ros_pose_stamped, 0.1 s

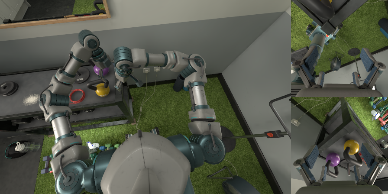R 432 26 1057, 14 14 -98, -71 71 0, 96. L 504 96 1052, -14 -13 -98, 69 -72 0, 96. Base. Head -12 66. Camera 91 -31 1590, 39 -7 -92, -20 -98 -1
right_pose: {position: {x: 0.4325, y: 0.0260, z: 1.0567}, orientation: {x: -0.380, y: 0.919, z: 0.039, w: 0.094}}
right_gripper: {position: 0.0957}
left_pose: {position: {x: 0.5041, y: 0.0957, z: 1.0519}, orientation: {x: 0.924, y: 0.370, z: -0.091, w: 0.036}}
left_gripper: {position: 0.0960}
base: {forward: 0.0000, left: 0.0000, turn_left: 0.000}
head: {pan: -0.203, tilt: 1.151}

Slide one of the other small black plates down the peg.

right_pose: {position: {x: 0.4332, y: 0.0344, z: 1.0564}, orientation: {x: -0.380, y: 0.920, z: 0.034, w: 0.092}}
left_pose: {position: {x: 0.5047, y: 0.1046, z: 1.0508}, orientation: {x: 0.924, y: 0.370, z: -0.093, w: 0.041}}
base: {forward: 0.0042, left: 0.0535, turn_left: -0.041}
